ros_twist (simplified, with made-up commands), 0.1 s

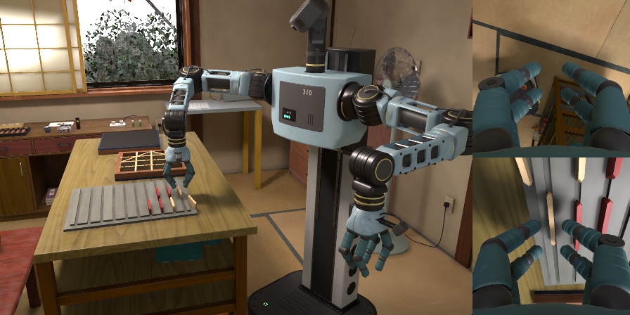R 435 -252 55, -1 0 -100, 88 -47 0, 24, tips 19 -20 131, 19 20 131, -19 20 131, -19 -20 131. L 424 483 88, 0 5 -100, 99 -14 0, 24, tips 19 20 131, 19 -20 131, -19 -20 130, -19 21 131. Base. Camera 1133 915 587, -60 -74 -31, -77 63 0

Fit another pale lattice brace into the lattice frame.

right_twist: {linear: {x: 0.009, y: 0.017, z: -0.015}, angular: {x: 0.00, y: -0.01, z: 0.10}}
right_gripper: {position: 0.023}
right_thumb: {thumb_x: 0.000, thumb_y: 0.000, thumb_z: 0.000}
right_index: {index_x: 0.000, index_y: 0.000, index_z: 0.000}
right_middle: {middle_x: 0.000, middle_y: 0.000, middle_z: 0.000}
right_ring: {ring_x: 0.000, ring_y: 0.000, ring_z: 0.000}
left_twist: {linear: {x: 0.000, y: 0.000, z: 0.000}, angular: {x: 0.00, y: 0.00, z: 0.00}}
left_gripper: {position: 0.024}
left_thumb: {thumb_x: 0.000, thumb_y: 0.000, thumb_z: 0.000}
left_index: {index_x: 0.000, index_y: 0.000, index_z: 0.000}
left_middle: {middle_x: 0.000, middle_y: 0.000, middle_z: 0.000}
left_ring: {ring_x: 0.000, ring_y: 0.000, ring_z: 0.000}
cmd_vel: {linear: {x: 0.000, y: 0.000}, angular: {z: 0.00}}
